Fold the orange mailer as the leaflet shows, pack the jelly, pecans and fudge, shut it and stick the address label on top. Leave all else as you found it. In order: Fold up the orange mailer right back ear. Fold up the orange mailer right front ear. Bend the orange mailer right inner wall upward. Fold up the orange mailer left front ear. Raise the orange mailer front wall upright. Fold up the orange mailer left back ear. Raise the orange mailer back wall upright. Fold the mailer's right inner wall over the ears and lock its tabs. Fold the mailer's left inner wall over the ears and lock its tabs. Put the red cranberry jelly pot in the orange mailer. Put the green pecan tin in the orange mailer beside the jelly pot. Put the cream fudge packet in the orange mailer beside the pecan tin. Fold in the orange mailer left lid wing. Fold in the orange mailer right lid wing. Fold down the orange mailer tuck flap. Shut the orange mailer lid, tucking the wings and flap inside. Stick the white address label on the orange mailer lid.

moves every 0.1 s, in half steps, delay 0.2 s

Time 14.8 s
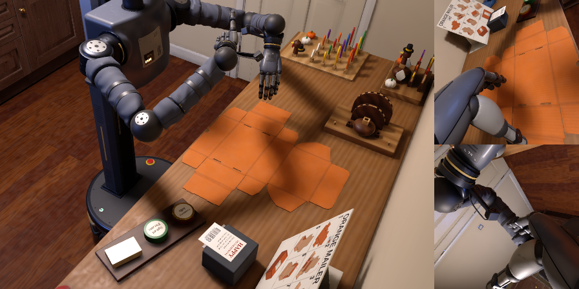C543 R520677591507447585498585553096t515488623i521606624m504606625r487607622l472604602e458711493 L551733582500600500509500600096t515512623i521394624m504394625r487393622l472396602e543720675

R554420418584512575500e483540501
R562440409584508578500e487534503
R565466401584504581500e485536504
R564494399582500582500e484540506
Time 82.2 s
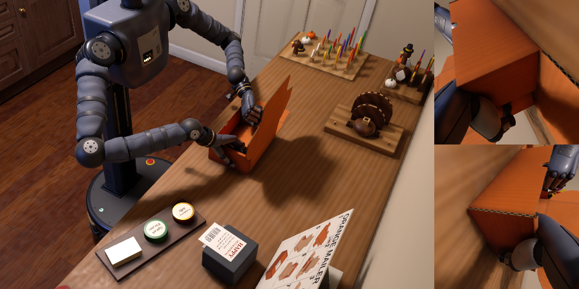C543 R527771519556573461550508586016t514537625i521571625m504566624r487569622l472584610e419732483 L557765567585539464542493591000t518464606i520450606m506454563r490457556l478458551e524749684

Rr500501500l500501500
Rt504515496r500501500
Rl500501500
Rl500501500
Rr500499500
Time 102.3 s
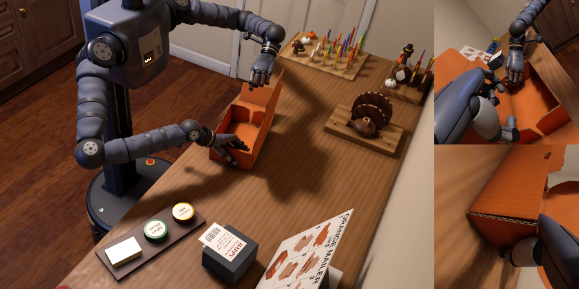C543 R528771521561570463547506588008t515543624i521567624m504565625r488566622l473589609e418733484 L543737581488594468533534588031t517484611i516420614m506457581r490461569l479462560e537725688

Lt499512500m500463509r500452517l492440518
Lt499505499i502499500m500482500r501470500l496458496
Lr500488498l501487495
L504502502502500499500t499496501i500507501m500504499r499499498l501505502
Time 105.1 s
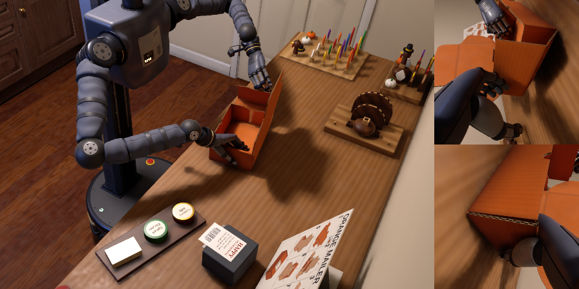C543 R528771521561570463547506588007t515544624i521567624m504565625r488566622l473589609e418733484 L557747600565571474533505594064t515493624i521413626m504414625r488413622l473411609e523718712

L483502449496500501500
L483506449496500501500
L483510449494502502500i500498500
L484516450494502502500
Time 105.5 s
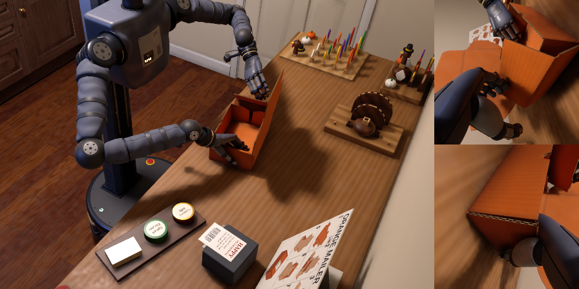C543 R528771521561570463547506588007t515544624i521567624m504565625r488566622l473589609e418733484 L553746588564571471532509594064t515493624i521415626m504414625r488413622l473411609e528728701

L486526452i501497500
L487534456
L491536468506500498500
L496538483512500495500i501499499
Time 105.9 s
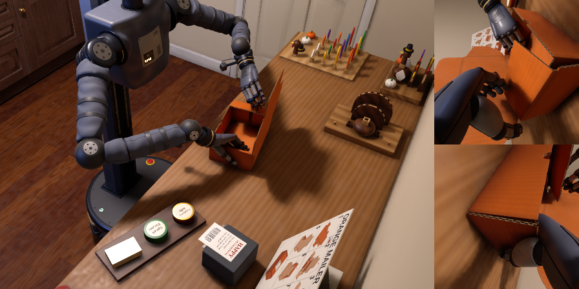C543 R528771521561570463547506588007t515544624i521567624m504565625r488566622l473589609e418733484 L549749577563570468533513593064t515493624i521414626m504414625r488413622l473411609e530736691

L498542488516500494500
L498544491517500496500
L499528493510500497500
hold
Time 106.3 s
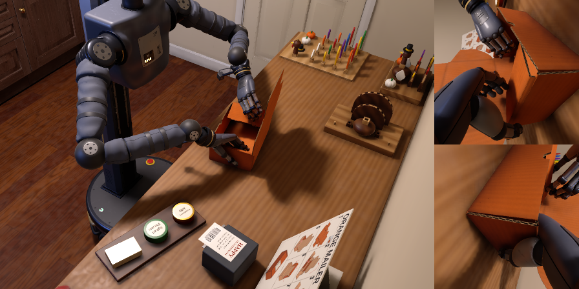C543 R528771521561570463547506588007t515544624i521567624m504565625r488566622l473589609e418733484 L548757572565571473533505594065t515493624i521412625m504414625r488413622l473411609e531741684

Li500501501
hold
L503502500503500500500t500496500i500506501m500504500r500504500l500503500
L501510502m500505500r500505500l500504500
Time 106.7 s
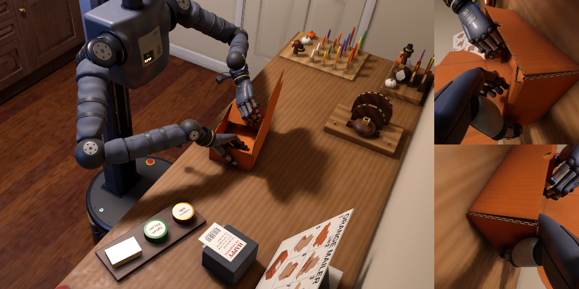C543 R528771521561570463547506588008t515544624i521567624m504565625r488566622l473589609e418733484 L547760572566571476533501594065t515493624i521412625m504414625r488413622l473411609e531742682

L498518501503498500500t500496500m500505500r500505500l500504500
L500516503t500496500i500499500m500505500r500505500l500504500
L501510502502500499500t500496500m500505500r500505500l500504500
L503508503t500496500i500499500m500505500r500505500l500504500
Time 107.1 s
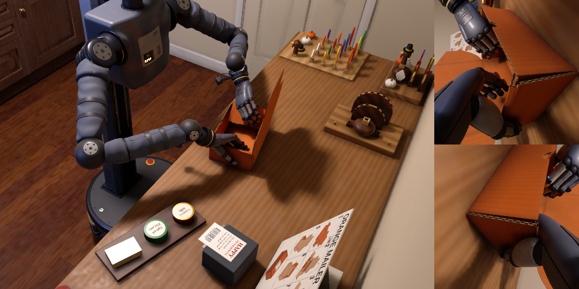C543 R528771521561570463547506588007t515544624i521567624m504565625r488566622l473589609e418733484 L547763572567571478532499595057t515490625i521417626m504418625r488418622l473415609e530743682

L503508503503500500500t500496500m500505500r500505500l500504500
L503508503t500496500i500499500m500505500r500505500l500504500
L504508502502500499500t500496500m500505500r500505500l500504500
L504508502502500499500t500496500m500505500r500505500l500504500
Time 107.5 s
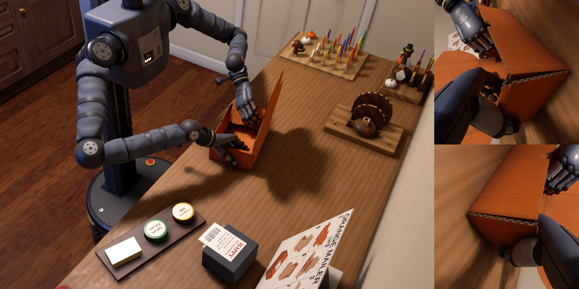C543 R528771521561570463547506588007t515544624i521567624m504565625r488566622l473589609e418733484 L547764573567571479532498595050t515485625i521415626m504425625r488424622l473421609e530743683

L504508502503500500500t500495499i500503500m500501500r500499500l500501500
L505510503503500500500t500494499m500502499
L505510503i500503500
L504508502502500499500t501495500i500504500m500504500r500501500l500501500e503494503
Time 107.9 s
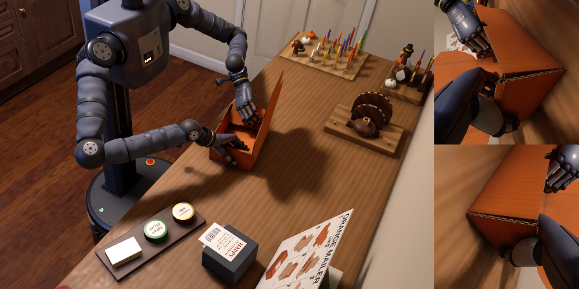C543 R528771521561570463547506588007t515544624i521567624m504565625r488566622l473589609e418733484 L547765574567571479533497594045t515481624i521415626m504426626r488427622l473424609e530743684

L503508503i500504500m500505500l500502500
L504508505503500500500t501497500i500504500r500503500
L504508505t500495499i500505499m500507498r500503500l500503500
L505508503502498499500m500505499
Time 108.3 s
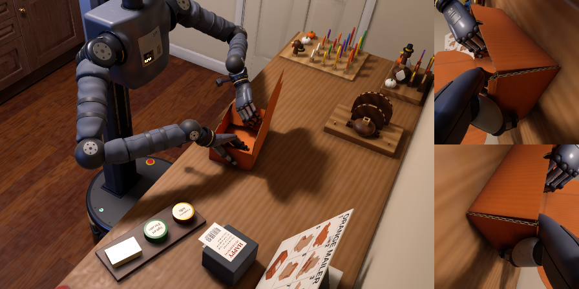C543 R528771521561570463547506588007t515544624i521567624m504565625r488566622l473589609e418733484 L548767575568571480533496594037t515476624i521419626m504428626r488427622l472425609e530742685

L504508502502498499500m500505499r500503500l500503500
L504506502503500500500t500497500i500502500m500505499l500503500
L504508505t500497499i500502500r500502500
L504508505503500500500t500495499i500503500m500505499
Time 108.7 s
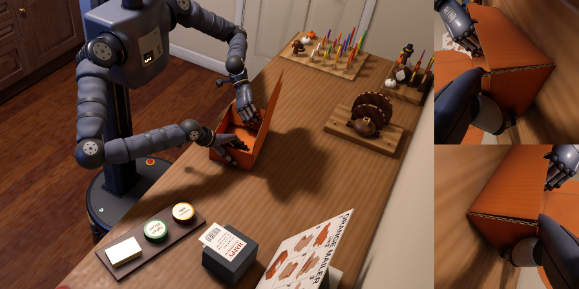C543 R528771521561570463547506588007t515544624i521567624m504565625r488566622l473589609e418733484 L548768576568571481533494594030t515472623i520423625m504431625r488431622l472429609e530742685

L504508505t500495499i500504500m501506499r500501500l500501500
L505508503t501495499r500501500
L504508502502500499500t501494499i500505500m501508499r500502500l500501500
Lt501493498i500506499l500502500
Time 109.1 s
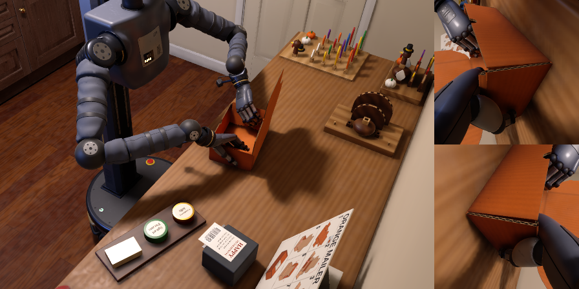C543 R528771521561570463547506588007t515544624i521567624m504565625r488566622l473589609e418733484 L548769576568571481533493594026t515468622i520425625m503431625r488432622l472430609e529742686

Lt501492498i500506499m500509498r500502500
Lt502491498i500506499m500509498l500502500
Lt502490497i500506499
Lt502488497i500507499m501510497r500501500
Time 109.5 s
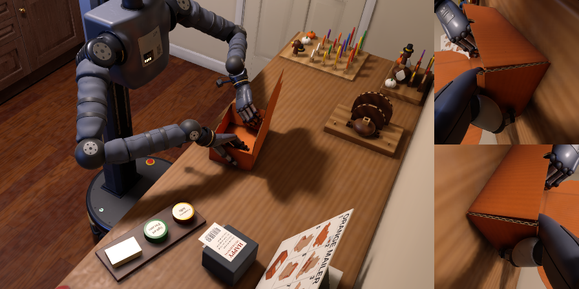C543 R528771521561570463547506588007t515544624i521567624m504565625r488566622l473589609e418733484 L548769577569570481533493594022t515467622i520427625m504432626r488434622l472432609e529742686

Lt502487496i500508499m501510497r500502500l500501500
L504510499t503486496m501511497
L506516498t503485495i500508498l500502500
L506524498t503486496i500506499r500501500
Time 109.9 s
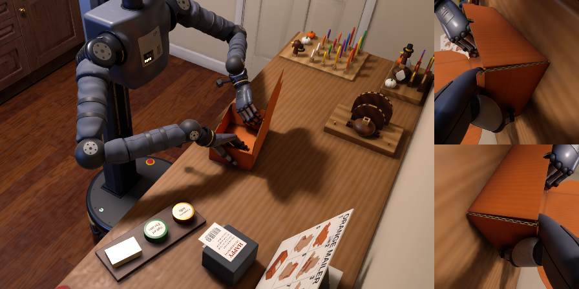C543 R528771521561570463547506588007t515544624i521567624m504565625r488566622l473589609e418733484 L548769577569570481533493594019t515466622i521429625m504434626r488436622l472433609e529742686

L504528499t503489497i500503500
L504534499t502490497m500506498
L504540499t502491498i500501500
L506546500t502492498
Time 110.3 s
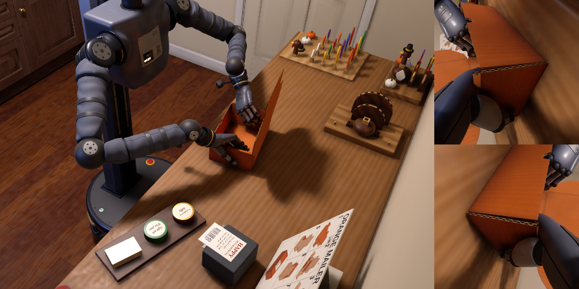C543 R528771521561570463547506588007t515544624i521567624m504565625r488566622l473589609e418733484 L548770577569571482532493594016t514466623i521433624m504438625r488437622l472435609e529742686

L507548502i500499500m500502500
Rt501513495 L508546504t503491498m500501500
Lt503491498
Lt503492498i500499500
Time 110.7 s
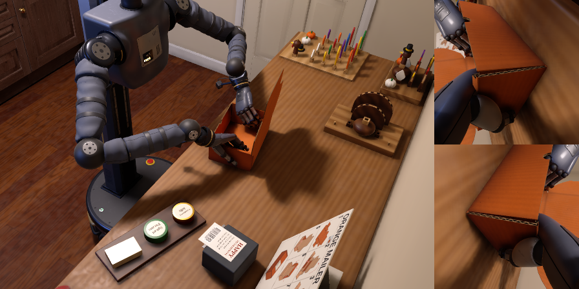C543 R528771521561570462548506588007t515544624i521567624m504565625r488566622l473589609e418733484 L548772576566573484532492594016t513468623i521433624m504441624r488437622l472435609e529743684

hold
L510536502t504488496i500501499m500502499
L510522502t505476491i500508498m500505498
L510508502t506468486i500513497m501507497
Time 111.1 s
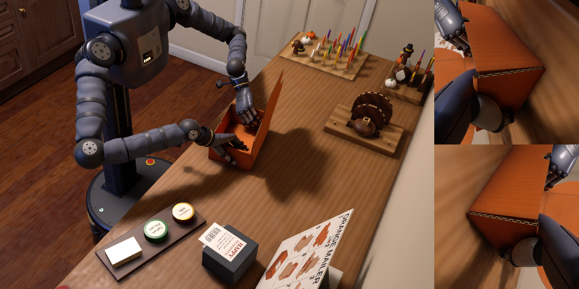C543 R527771521560570462548506588007t515544624i521567624m504565625r488566622l473589609e418734484 L548772576565574484532492594017t513469623i521432624m504441624r488437622l472435609e529743684

L508500501t506469486i500511497m501508497
L507494499t505467484i500510497m501512496r500503500l500503500
L505492496t504467484i499509497m500512496r500504500l500504500
L502490496t502467484m500511496r500505500l501505500
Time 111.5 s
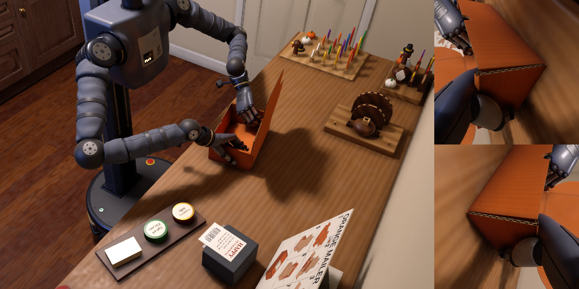C543 R528771521560570462548506588007t515544624i521567624m504565625r488566622l473589609e418734484 L548771577567573485531490595007t516464623i521441623m505442624r488437622l472435609e530743684

Lt500474488i500503500m500509497
L502496496495504497500t499477490i500501500m500508497
hold
hold
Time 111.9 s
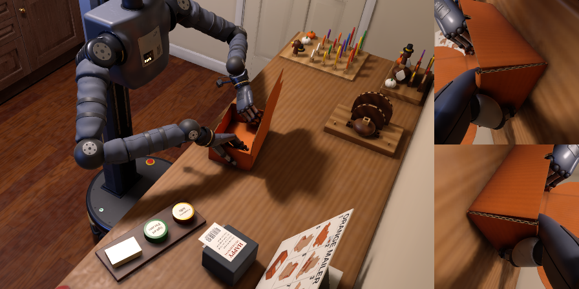C543 R528771521561570462547506588007t515544624i521567624m504565625r488566622l473589609e417733484 L549770577568572485531491595004t517463623i520443623m504444625r488442622l473440609e530742684

Lm501508496
L502500499t498476489
L502502499
L502510499
L502520499
L500522497t497476489
